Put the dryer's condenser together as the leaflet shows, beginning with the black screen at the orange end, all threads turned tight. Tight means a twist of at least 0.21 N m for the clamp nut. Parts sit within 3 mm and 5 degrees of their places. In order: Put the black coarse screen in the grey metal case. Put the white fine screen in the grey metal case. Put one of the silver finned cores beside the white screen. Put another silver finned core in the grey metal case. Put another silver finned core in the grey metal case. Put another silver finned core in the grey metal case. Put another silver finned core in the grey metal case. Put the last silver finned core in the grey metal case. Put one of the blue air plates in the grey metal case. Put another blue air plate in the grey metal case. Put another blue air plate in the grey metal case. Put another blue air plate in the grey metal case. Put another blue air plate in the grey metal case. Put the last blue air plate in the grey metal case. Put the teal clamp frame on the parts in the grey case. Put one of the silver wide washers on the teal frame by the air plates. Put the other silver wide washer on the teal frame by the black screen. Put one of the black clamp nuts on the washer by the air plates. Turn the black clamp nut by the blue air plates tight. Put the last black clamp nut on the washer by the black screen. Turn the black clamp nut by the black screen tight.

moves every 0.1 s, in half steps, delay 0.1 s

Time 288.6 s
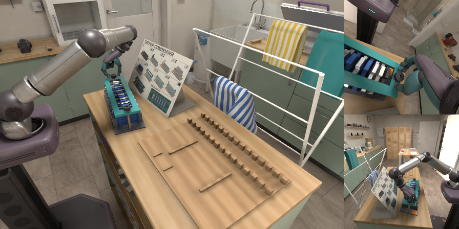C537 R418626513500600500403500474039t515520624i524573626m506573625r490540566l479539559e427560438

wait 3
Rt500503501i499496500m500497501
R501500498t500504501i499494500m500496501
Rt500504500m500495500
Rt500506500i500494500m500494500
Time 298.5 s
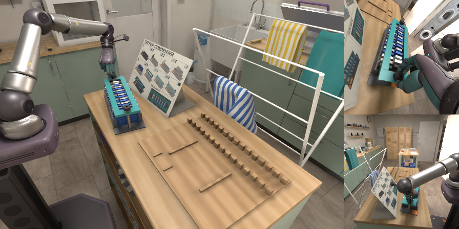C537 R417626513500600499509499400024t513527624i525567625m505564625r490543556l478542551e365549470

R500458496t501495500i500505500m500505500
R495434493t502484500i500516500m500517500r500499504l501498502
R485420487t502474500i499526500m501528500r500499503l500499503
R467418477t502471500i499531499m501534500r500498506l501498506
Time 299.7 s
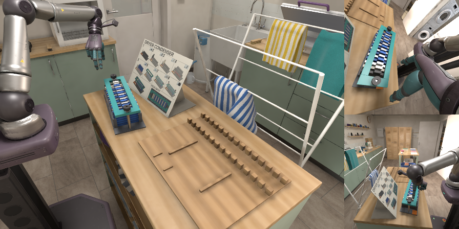C537 R407606506500600500509500400096t515488623i523601626m506606625r490541565l478539559e358537459

hold
hold
hold
hold
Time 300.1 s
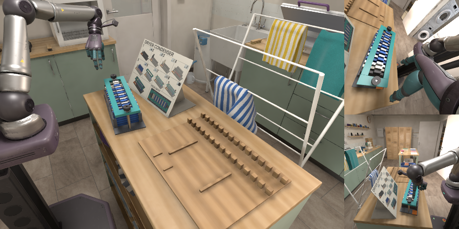C537 R407606506500600499509499400096t515488623i523601626m506606625r490541565l478539559e358537459

hold
hold
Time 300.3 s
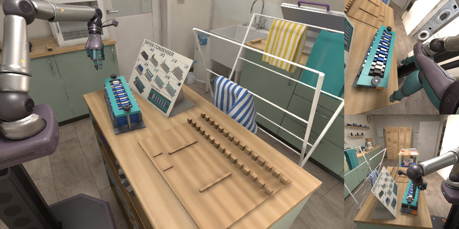C537 R407606506500600499509499400096t515488623i523601626m506606625r490541565l478539559e358537459

hold
hold
hold
hold
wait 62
done
